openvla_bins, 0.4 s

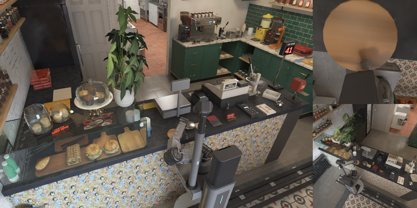R 186 284 1728, -14 71 69, 77 -36 53, 0. Base. Camera 1256, 0 -82 -57

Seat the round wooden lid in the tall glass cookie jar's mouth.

128 101 109 128 128 128 0 128 128 128
